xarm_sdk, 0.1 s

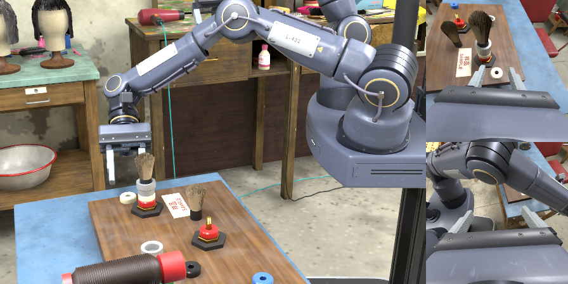R 396 -17 332, -20 75 -63, 97 23 -4, 110. L 604 279 80, -14 80 -59, 98 18 0, 52. Base. Camera 407 1296 587, 1 -92 -39, -100 -1 0
right.set_servo_cartesian([396.0, -17.0, 332.3, -176.4, -51.0, 100.5])
right.set_gripper_position(850)
left.set_servo_cartesian([604.0, 278.7, 79.8, 179.5, -54.2, 100.5])
left.set_gripper_position(405)
base.move(0.0, 0.0, 0.0)

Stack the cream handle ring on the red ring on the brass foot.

right.set_servo_cartesian([395.8, -16.9, 332.3, -176.4, -51.0, 100.5])
left.set_servo_cartesian([604.0, 281.3, 76.6, 179.6, -54.2, 100.5])
